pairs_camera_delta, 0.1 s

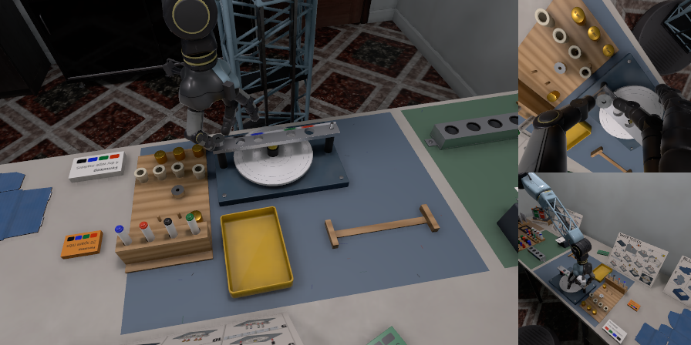R -91 -84 728, 6 64 77, 58 -65 49, 30, tips 0 -28 176, 30 94 177, 0 25 178, -30 96 176. Base. Camera 620, -6 -64 -77

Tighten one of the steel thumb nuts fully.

position x=-1 y=+0 z=+0 rotation rx=-1.2 ry=-14.1 rz=-16.9 grip=+5 thumb thumb_x=+0 thumb_y=-2 thumb_z=+0 index index_x=+0 index_y=+9 index_z=-4 middle middle_x=+0 middle_y=+3 middle_z=+0 ring ring_x=+0 ring_y=+8 ring_z=-4 | base forward=+0 left=+0 turn_left=+0.0
